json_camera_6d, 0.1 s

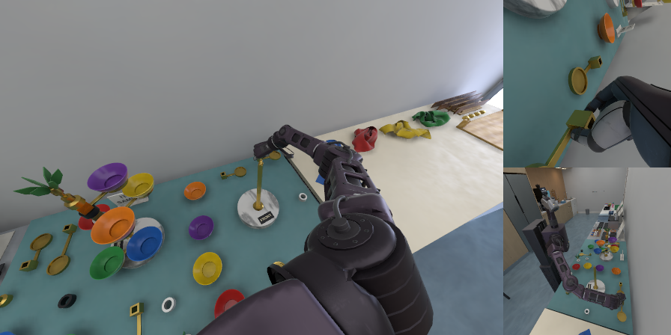R 37 -47 809, -12 23 97, -93 32 -19, 9, tips 14 24 104, 13 54 105, 5 38 53, -8 35 47, -18 36 43. Base. Head -37 49. Camera 650, 0 -65 -76
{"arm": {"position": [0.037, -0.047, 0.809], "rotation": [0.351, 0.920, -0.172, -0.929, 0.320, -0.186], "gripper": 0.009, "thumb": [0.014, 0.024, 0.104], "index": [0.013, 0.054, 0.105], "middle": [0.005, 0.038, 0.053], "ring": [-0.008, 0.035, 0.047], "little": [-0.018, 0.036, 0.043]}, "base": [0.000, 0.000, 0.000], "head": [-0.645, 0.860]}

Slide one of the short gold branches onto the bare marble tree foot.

{"arm": {"position": [0.037, -0.047, 0.809], "rotation": [0.352, 0.920, -0.169, -0.929, 0.322, -0.184], "gripper": 0.000, "thumb": [0.017, 0.058, 0.088], "index": [0.019, 0.022, 0.088], "middle": [0.005, 0.037, 0.054], "ring": [-0.008, 0.035, 0.047], "little": [-0.018, 0.036, 0.042]}, "base": [-0.021, 0.014, -0.033], "head": [-0.645, 0.860]}
